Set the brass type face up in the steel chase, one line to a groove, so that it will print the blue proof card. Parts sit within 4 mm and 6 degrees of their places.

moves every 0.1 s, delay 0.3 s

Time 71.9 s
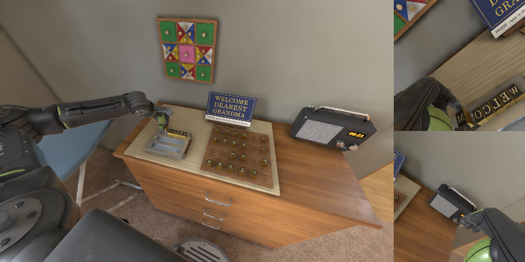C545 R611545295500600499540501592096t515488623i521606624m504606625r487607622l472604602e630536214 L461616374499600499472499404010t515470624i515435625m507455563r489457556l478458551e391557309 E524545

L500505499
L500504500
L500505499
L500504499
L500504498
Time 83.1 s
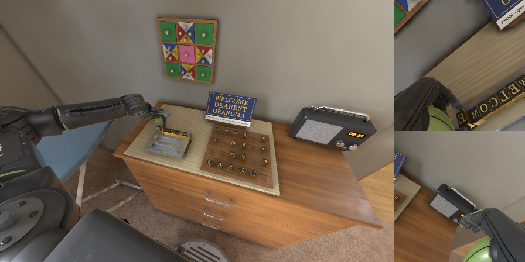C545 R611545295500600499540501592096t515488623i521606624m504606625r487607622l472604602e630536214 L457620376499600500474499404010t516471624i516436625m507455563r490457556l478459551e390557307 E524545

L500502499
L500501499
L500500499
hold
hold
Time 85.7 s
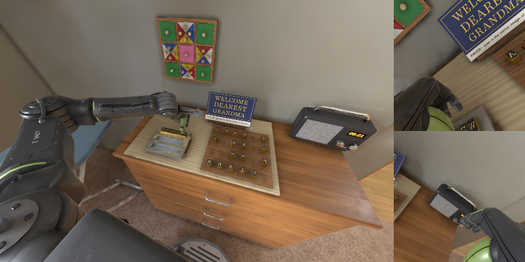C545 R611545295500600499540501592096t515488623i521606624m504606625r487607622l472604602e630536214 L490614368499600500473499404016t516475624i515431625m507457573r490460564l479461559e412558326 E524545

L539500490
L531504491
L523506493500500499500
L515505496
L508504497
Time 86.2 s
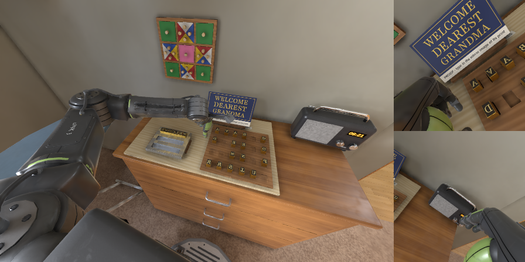C545 R611545295500600499540501592096t515488623i521606624m504606625r487607622l472604602e629536214 L514615363499600500472500404016t516475624i515431625m507456574r490460566l479461559e432560333 E524545

L503502498
hold
hold
hold
hold
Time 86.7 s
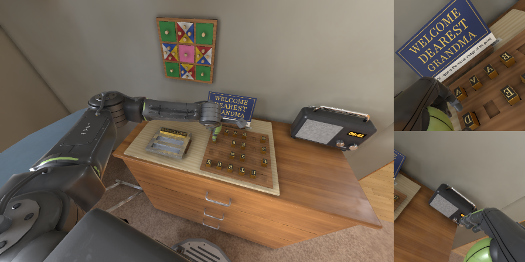C545 R611545295500600499540501592096t515488623i521606624m504606625r487607622l472604602e629536214 L520617361500600500472500404016t516475624i515431625m507456574r490460566l479461559e436561334 E524545

hold
L498499500
L497499501
L498499500
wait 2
L499504500t499503500i500498500
L500508500
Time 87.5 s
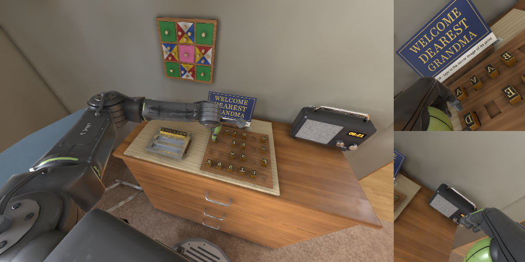C545 R611545295500600499540501592096t515488623i521606624m504606625r487607622l472604602e629536214 L520617361500600500472500404016t516475624i515431625m507456574r490460566l479461559e436561334 E524545

L500511500
L499511500
L498509500
L499506500
L499503499
hold
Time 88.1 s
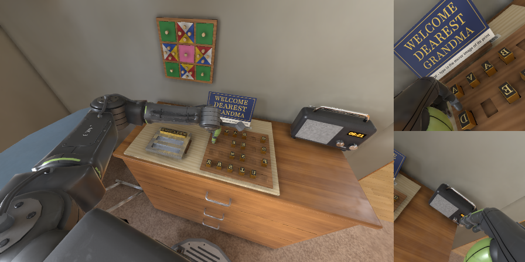C545 R611545295500600499540501592096t515488623i521606624m504606625r487607622l472604602e629536214 L520622362500600500472500404020t515478624i515429625m506456574r490460566l479461559e436564334 E524545

hold
hold
Lt500490500i500510500
Lt500495499i500504499m500500499
Lt500497500i500503500m499500500
Lt500500501i500499500
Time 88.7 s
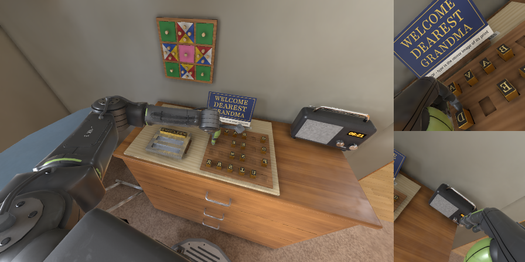C545 R611545295500600499540501592096t515488623i521606624m504606625r487607622l472604602e629536214 L520623362500600500472500404020t515477624i515429625m506456574r490460566l479461559e436565334 E524545

Lt501495500i501507499m500500499r500500499
Lt501489497i502514496m500500497r500500497l500500498
Lt502485495i503518495l501500497
Lm500500497r500500497
Lt501485496i502517495m500500497r500500497l501499497
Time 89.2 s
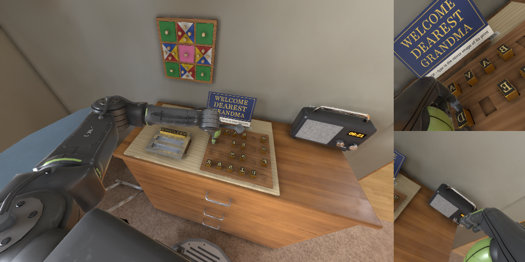C545 R611545295500600499540501592096t515488623i521606624m504606625r487607622l472604602e629536213 L520623362500600500472500404011t515471624i515434625m506456573r490460565l479461559e436565334 E524545

L499498499m500500497r500500497
L499493499m500500497r500500497l500500498
L498486499m500500497r500500497l500500498
L495480498
L491477498m500500497r500499498l500499498e492486500
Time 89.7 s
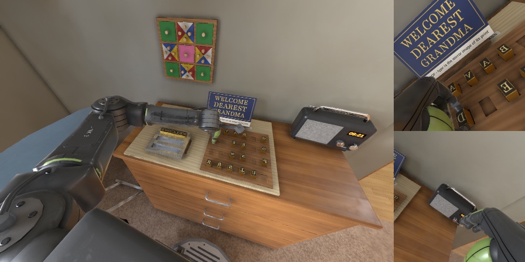C545 R611545295500600499540501592096t515488623i521606624m504606625r487607622l472604602e629536213 L520623362500600500472500404010t515470624i515435625m506456568r490460561l479460555e436565334 E524545

L484479498
L476486497
L467493496t502484495m500499498r499499499l500499499
L460497495
L455499495
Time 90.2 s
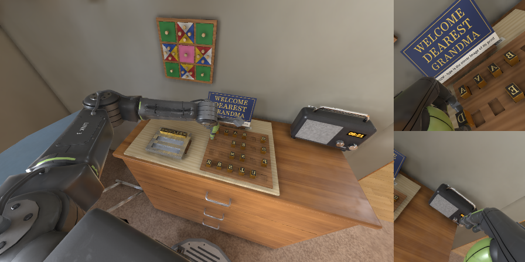C545 R611545295500600499540501592096t515488623i521606624m504606625r487607622l472604602e629536213 L515614361500600500472500404010t515471624i515436625m506456564r490459557l479460552e429560333 E524545

L455499494r500499499l500499499
L457500494
L462501495e467495479
L470502496e474496482
L477503497e482496486
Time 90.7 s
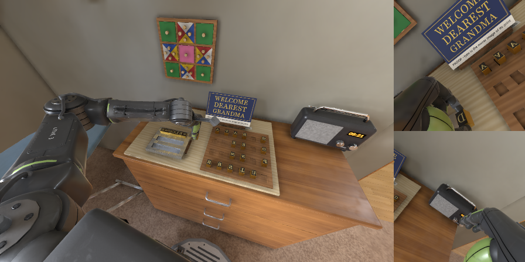C545 R611545295500600499540501592096t515488623i521606624m504606625r487607622l472604602e630536213 L494613358500600500472500404010t515471624i515436625m506455563r490458556l478458551e408559323 E524545

L485503498e487498490
L491502499
L496501499
L498500499
hold
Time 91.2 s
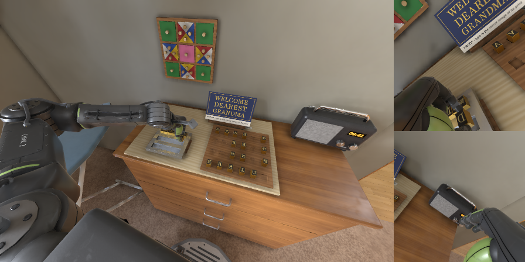C545 R611545295500600499540501592096t515488623i521606624m504606625r487607622l472604602e630536214 L481615357500600500472500404010t515470624i515436625m506455563r490458556l478458551e399557316 E524545

hold
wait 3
L501499499
hold
hold
hold
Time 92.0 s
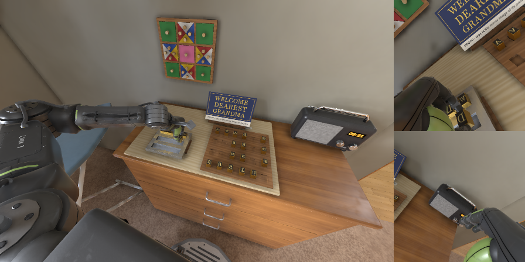C545 R611545295500600499540501592096t515488623i521606624m504606625r487607622l472604602e630536214 L481615357500600500472500404010t515470624i515436625m506455563r490458556l478458551e399557316 E524545

hold
L499500500500501500500
L499502501
L499504500
L500504499t501485495r500499500
L500505499
L500505499
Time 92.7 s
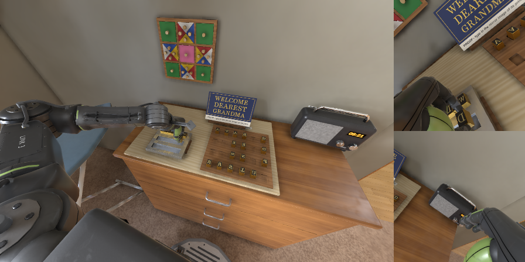C545 R611545295500600499540501592096t515488623i521606624m504606625r487607622l472604602e630536214 L480617357500600499471499404010t515470624i515436625m506455563r490458556l478458551e399558316 E524545

L500505499
L499504499
L499504499
L499504500
L500504499
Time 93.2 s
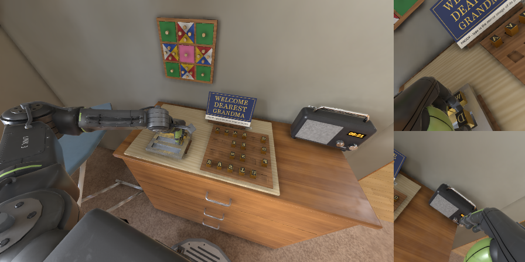C545 R611545295500600499540501592096t515488623i521606624m504606625r487607622l472604602e630536214 L481620357500600499471499404010t515471624i515436625m506455563r490457556l478458551e399559316 E524545

L501503499
L502501498
L501500499
L500500499
hold
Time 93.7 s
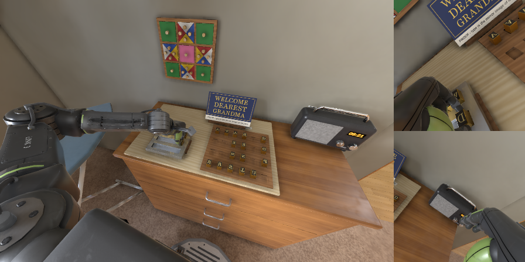C545 R611545295500600499540501592096t515488623i521606624m504606625r487607622l472604602e630536214 L481622357500600499471499404010t515471624i515436625m506455563r490457556l478458551e400560317 E524545

hold
Lt500492498i501508498
Lt501500500i500501500
Lt500502500i500498500
Lt500503500i500497500
hold
L500498499
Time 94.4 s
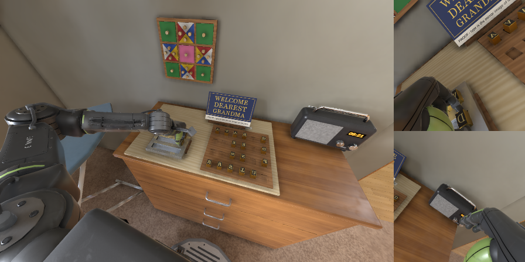C545 R611545295500600499540501592096t515488623i521606624m504606625r487607622l472604602e630536214 L481622357500600500471500404013t515473624i515434625m506455563r490457556l478458551e400560317 E524545

L500493499t500501500i500499500m500501505r500500503l500501501
L500487499i500499500m500501506r500501504l501502505
L503483499m500500506r500504505l500502504
L509482498m500500504r500502505l501501505
L519485498m500499503r500500504l501501504
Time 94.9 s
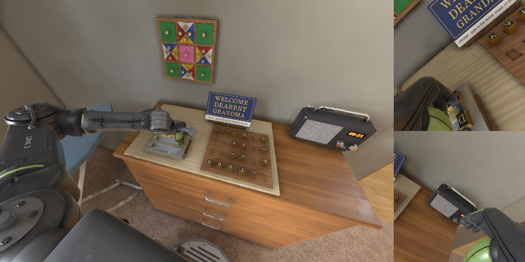C545 R611545295500600499540501592096t515488623i521606624m504606625r487607622l472604602e630536214 L481620357500600500471500404016t515475624i515432625m506456567r490457558l478459552e400559317 E524545

L528489497m500500502r500499503l501501504
L538494496m500500502r500500502l500500502
L546498496m500500502r500500502l500500501e544500526
L551499495m500500502r500501501
L553498494m500500502
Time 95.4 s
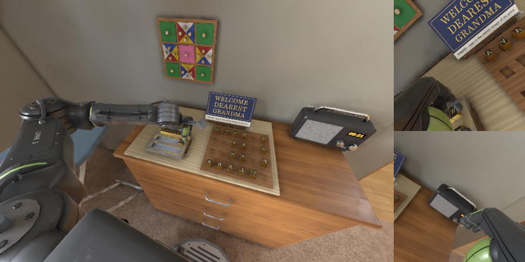C545 R611545295500600499540501592096t515488623i521606624m504606625r487607622l472604602e630536214 L493614356500600500471500404016t515475624i515431625m506456571r490459565l479461559e410559324 E524545

L554498494
L554499495
L553499495e554500509
L552500494
L549500495
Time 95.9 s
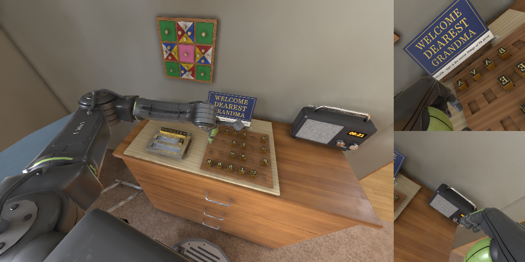C545 R611544295500600499540501592096t515488623i521606624m504606625r487607622l472604602e629536214 L522613354500600500471499404016t515475624i515431625m506456574r490460566l479461559e438560335 E524545

L543501496
L534503497
L525505497
L516506498
L509505499
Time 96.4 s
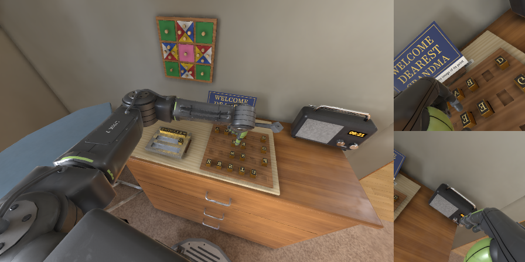C545 R611544295500600499540501592096t515488623i521606624m504606625r487607622l472604602e629535214 L546614352499600500471500404016t515475624i515431625m506456574r490460566l479461559e462561335 E524545

hold
L500500499
hold
hold
hold
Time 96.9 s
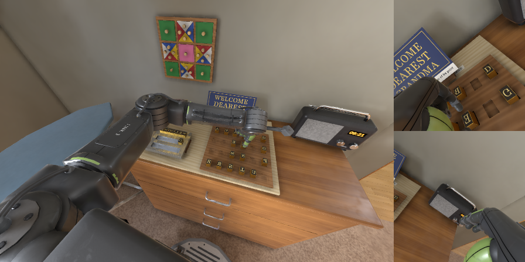C545 R611544295500600499540501592096t515488623i521606624m504606625r487607622l472604602e629535214 L552616352500600500471500404016t515475624i515431625m506456574r490460566l479461559e467562334 E524545

hold
L498499500
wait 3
L498503501t500503500i500498500
L499507502
L499510502e502501499
L499510501e501501499
L499508500e501503499
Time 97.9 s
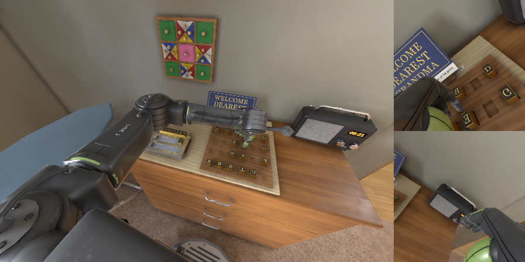C545 R611544295500600499540501592096t515488623i521606624m504606625r487607622l472604602e629535214 L551617352500600500471500404018t515476624i515430625m506456574r490460566l479461559e467564334 E524545

L499506499e501505499
L499502500
hold
hold
hold
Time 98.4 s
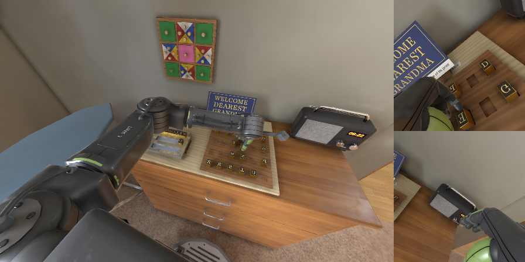C545 R611545295500600499540501592096t515488623i521606624m504606625r487607622l472604602e629536214 L552623353500600500471500404020t515478624i515429625m506456574r490460566l479461559e468565333 E524545

Lt501490500i500505500
L498499499500499500500
Lt500496500i500505500
Lt500501500i500501500
Lt500495499i501508498
Lt501487496i502513496m500500497r500500497l500500498
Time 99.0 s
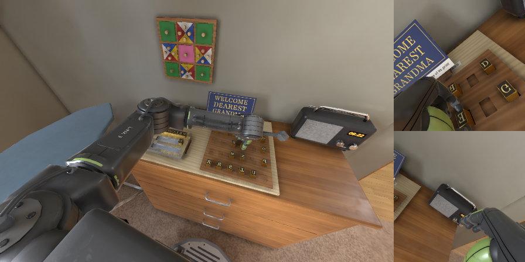C545 R611545295500600499540501592096t515488623i521606624m504606625r487607622l472604602e629536214 L551623353500600500472500404011t515471624i515432626m506456574r490460566l479461559e468566333 E524545

Lt501483495i502517495l501500497
Lm500500497r500500497
L499498500m500500497r500500497l501499497
L499497500m500500497r500500497
L499492499m500500497r500500497l500500498
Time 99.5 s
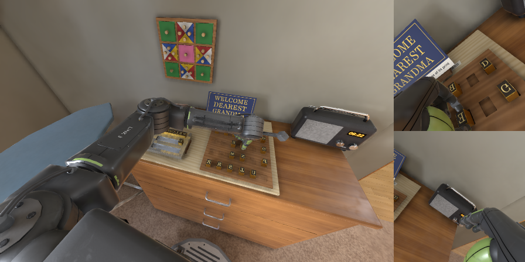C545 R611545295500600499540501592096t515488623i521606624m504606625r487607622l472604602e629536214 L551623353500600500472500404009t515470624i515435625m506456571r490460563l479461557e468566333 E524545

L498487499m500500497r500500497l500500498
L495481500
L490477500m500500497r500499498l500499498
L481480501
L473486502
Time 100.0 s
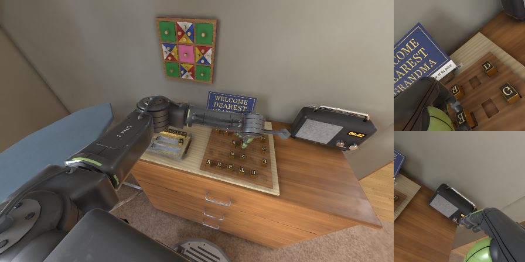C545 R611545295500600499540501592096t515488623i521606624m504606625r487607622l472604602e629536214 L551619353500600500472500404010t515470624i515435625m507456566r490460558l479460553e467563334 E524545

L463493502500501500500m500499498r499499499l500499499e467495504
L457497503e459494503
L452499503
L449499503r500498499
L449498503
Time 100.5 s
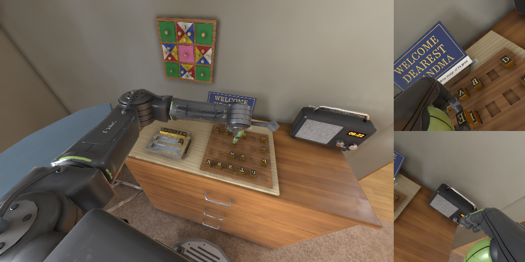C545 R611545295500600499540501592096t515488623i521606624m504606625r487607622l472604602e629536214 L536613354500600500471500404010t515470624i515435625m507455563r490459557l478459551e451560336 E524545

L449499503
L449499504e450497486
L449499504e453494483
L449499503e452495479
L450500503e454496476
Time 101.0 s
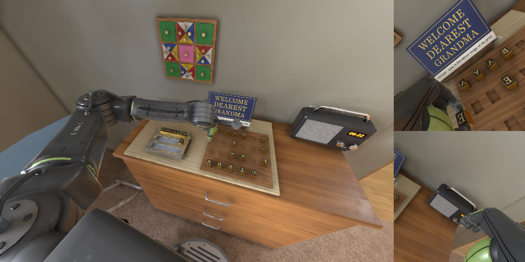C545 R611545295500600499540501592096t515488623i521606624m504606625r487607622l472604602e629536213 L509613356500600500471500404010t515470624i515435625m507455563r490457556l478458551e425560331 E524545

L454499503
L458500502
L467502502
L475503502
L484503501
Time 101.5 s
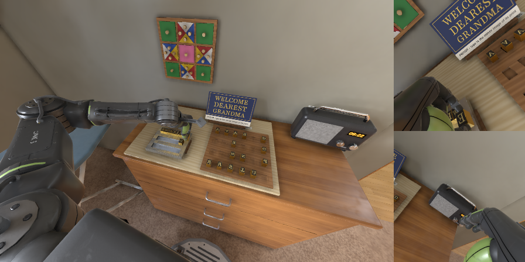C545 R611545295500600499540501592096t515488623i521606624m504606625r487607622l472604602e630536214 L484613358500600500471500404010t515470624i515435625m507455563r490457556l478458551e402557319 E524545

L490502500
L495501499
L498500499
hold
hold
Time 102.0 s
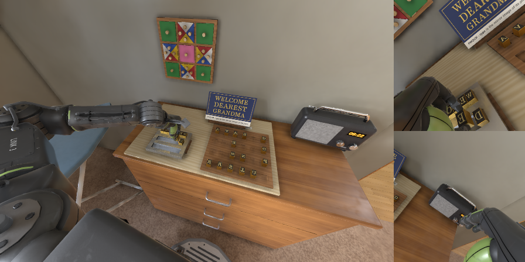C545 R611545295500600499540501592096t515488623i521606624m504606625r487607622l472604602e630536214 L476615358500600500471500404010t515470624i515435625m507455563r490457556l478458551e395557313 E524545

hold
hold
hold
L501499499
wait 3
L499499499
L499500499
L499502500
L499504500
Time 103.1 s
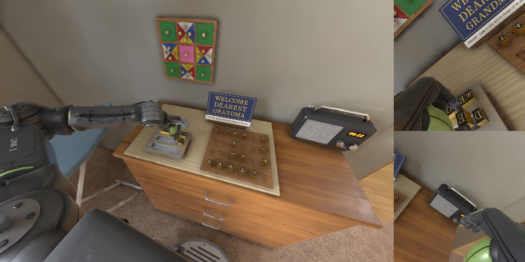C545 R611545295500600499540501592096t515488623i521606624m504606625r487607622l472604602e630536214 L476615358500600500471500404010t515470624i515435625m507455563r490457556l478458551e396557313 E524545

L500504499
L500504499
L500504499
L499505499
L499505499
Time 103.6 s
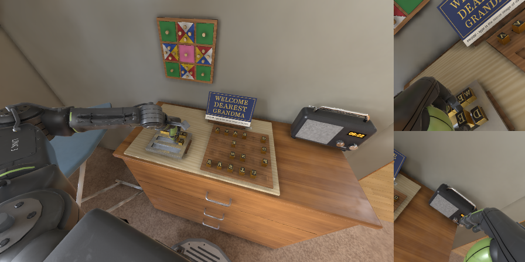C545 R611545295500600499540501592096t515488623i521606624m504606625r487607622l472604602e630536214 L476617358500600500471500404010t515470624i515435625m507455563r490457556l478458551e396558313 E524545

L499505499
L500504499
L501503499
L502502499
L502501499
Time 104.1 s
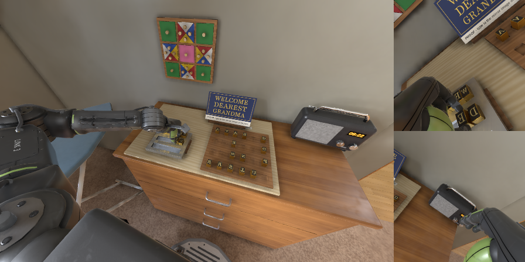C545 R611545295500600499540501592096t515488623i521606624m504606625r487607622l472604602e630536214 L476621358500600499471500404010t515470624i515435625m507455563r490457556l478458551e396559313 E524545

L501501499
hold
hold
Lt501488497i502512497
Lt500496499i500504499
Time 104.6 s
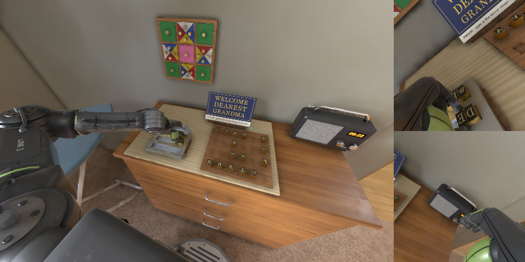C545 R611545295500600499540501592096t515488623i521606624m504606625r487607622l472604602e630536214 L477622358500600500471500404010t515470624i515435625m507455563r490457556l478458551e397560314 E524545

Lt500501500i500499500
Lt500503500i500497500
Lt500503500
L500498499
L500493499t500502500m500501503r500501502l500501501
L500487499m500502507r500501504l500501503
L504484500m500502507r500503505l501503504
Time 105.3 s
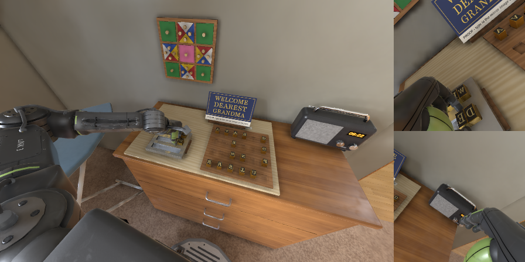C545 R611545295500600499540501592096t515488623i521606624m504606625r487607622l472604602e630536214 L477622358500600500471500404015t515474624i515432625m507455563r490457556l478458551e397560314 E524545

L509483501i500499500m500500506r500501506l501501505
L518486502m500500505e516495514
L527491504m500500502r500500504l500500502
L537495506m499500502r500500502l500500502
L545497507r500500502
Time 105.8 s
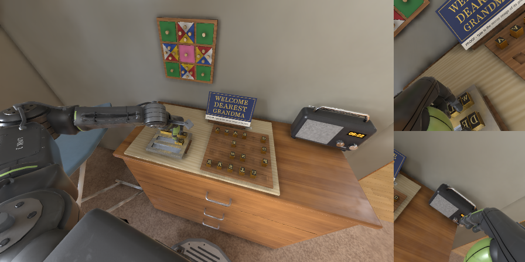C545 R611545295500600499540500592096t515488623i521606624m504606625r487607622l472604602e630536214 L481615359500600500471500404016t515475624i515431625m507457572r490459563l479461557e400558317 E524545

L550498508r500500501l500500502
L552499508e551502524
L553499508e551502520
L552499508e554502516
L552499508e554501512
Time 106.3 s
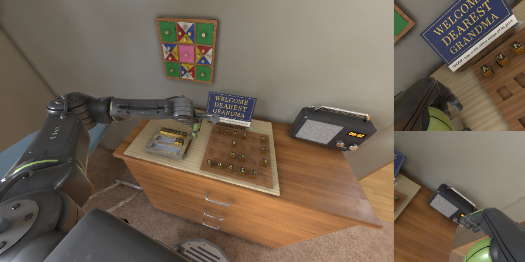C545 R611545295500600499540501592096t515488623i521606624m504606625r487607622l472604602e629536214 L505614363500600499471499404016t515475624i515430625m506457573r490460566l478461559e422559330 E524545

L552499508
L548499508
L543501507
L534503506
L525505504
